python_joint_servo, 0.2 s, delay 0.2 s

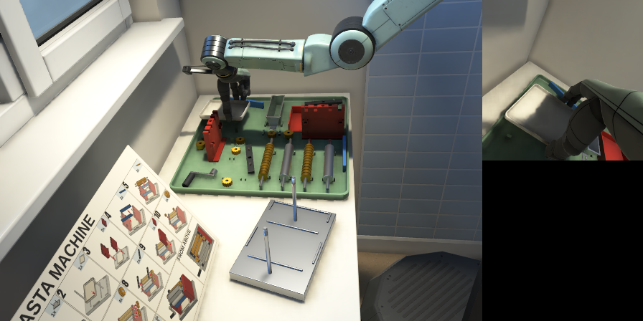R joints -40 41 51 -37 -93 89, 661 323 66, 0 0 -100, 62 -78 0, 94, tips 19 0 149, 31 112 150, 8 113 150, -14 50 69. Torso joints 688. Base. Camera -371 912 720, 70 -40 -59, -56 -82 -11
arm.servo_j([-0.694, 0.713, 0.899, -0.645, -1.619, 1.561])
arm.gripper.move(0.094)
arm.move_thumb(0.019, 0.000, 0.149)
arm.move_index(0.031, 0.112, 0.150)
arm.move_middle(0.008, 0.113, 0.150)
arm.move_ring(-0.014, 0.050, 0.069)
torso.move(0.688)
base.move(0.000, 0.000, 0.000)

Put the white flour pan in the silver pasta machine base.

arm.servo_j([-0.706, 0.683, 1.083, -0.654, -1.722, 1.443])
arm.gripper.move(0.079)
arm.move_thumb(0.021, 0.039, 0.146)
arm.move_index(0.030, 0.093, 0.151)
arm.move_middle(0.008, 0.094, 0.149)
arm.move_ring(-0.014, 0.051, 0.067)
